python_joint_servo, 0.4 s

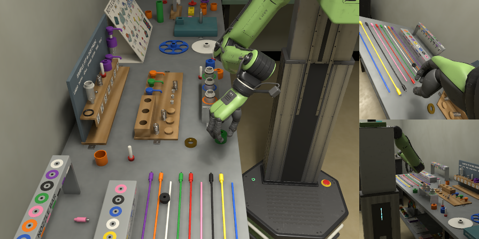R joints -2 34 122 -102 66, 415 -371 173, 0 0 -100, 51 -86 0, 19, tips 15 30 124, 24 64 125, 6 64 125, -10 40 66. Torso joints 815. Base. Camera 1209 -410 857, -78 -9 -62, -9 100 -3
arm.servo_j([-0.040, 0.585, 2.131, -1.783, 1.147])
arm.gripper.move(0.019)
arm.move_thumb(0.015, 0.030, 0.124)
arm.move_index(0.024, 0.064, 0.125)
arm.move_middle(0.006, 0.064, 0.125)
arm.move_ring(-0.010, 0.040, 0.066)
torso.move(0.815)
base.move(0.000, 0.000, 0.000)

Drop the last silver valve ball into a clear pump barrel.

arm.servo_j([-0.037, 0.585, 2.131, -1.789, 1.152])
arm.move_thumb(0.015, 0.029, 0.124)
base.move(-0.056, 0.006, -0.233)
